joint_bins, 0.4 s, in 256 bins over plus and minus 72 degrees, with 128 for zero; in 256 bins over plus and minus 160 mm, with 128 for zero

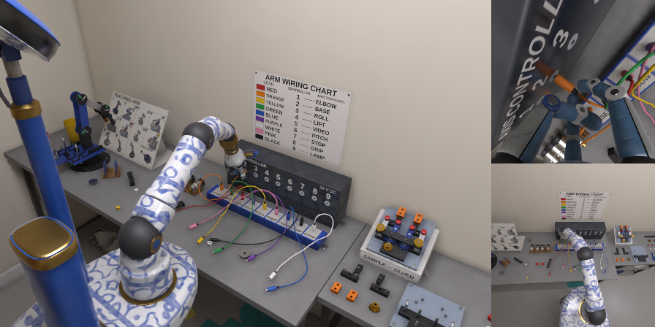R joints -11 58 15 64 -28 41 -148, 716 195 919, 36 1 -93, -93 -6 -36, 24, tips 0 28 102, 14 8 146, -14 8 147. Torso joints 575. Base. Camera -372 -681 1841, 67 52 -53, 62 -79 1

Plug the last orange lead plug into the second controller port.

128 129 128 127 128 128 128 43 128 128 128 128 128 128 128 128 128 128 128 128 128
